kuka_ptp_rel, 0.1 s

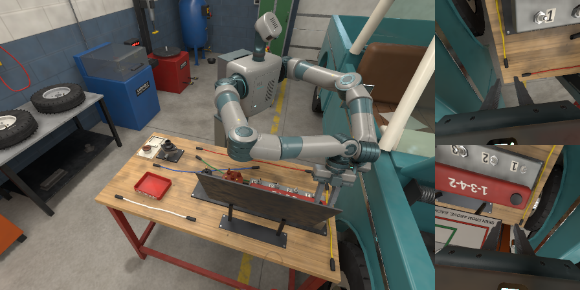R joints 96 38 -94 94 -105 96 -73, 704 -296 203, 21 -28 -94, 79 61 -1, 36. L joints 102 -10 -124 52 -59 94 -4, 647 -21 147, -22 33 -92, -84 -54 1, 37. Torso joints 745. Base. Camera 783 -880 915, -57 47 -67, 64 77 0

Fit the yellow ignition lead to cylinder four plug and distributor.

R: PTP_REL {A1 -1.00, A2 -1.42, A3 -0.55, A4 -4.31, A5 -1.31, A6 -1.71, A7 -1.65}
L: PTP_REL {A1 -1.13, A2 0.50, A3 0.80, A4 0.56, A5 -1.53, A6 -0.27, A7 0.71}
SET_torso({t1 -2.2})
